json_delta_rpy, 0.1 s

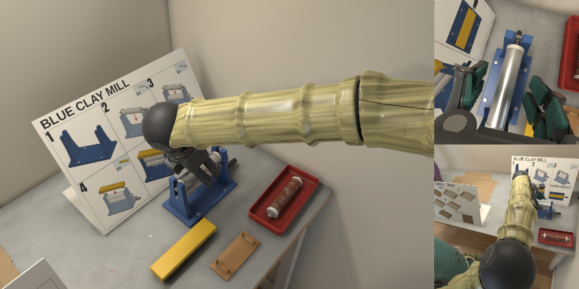R 793 64 110, 39 -21 -90, -67 -73 -12, 68. Base. Camera 244 31 710, 72 -1 -69, -2 -100 0

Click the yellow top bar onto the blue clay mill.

{"arm": {"position": {"x": 0.3, "y": 0.0, "z": 5.7}}}
